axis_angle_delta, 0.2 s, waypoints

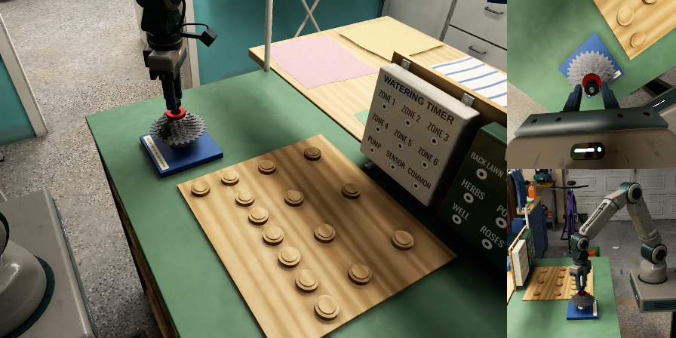R 461 244 1003, 0 -1 -100, -59 -81 1, 36. Base. Camera 230 -464 1461, 39 63 -67, 86 -51 1

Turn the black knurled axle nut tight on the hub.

position: 0.0 0.0 0.0; rotation: 0.01 0.01 1.00 31.0
base: 0.0 0.0 0.0
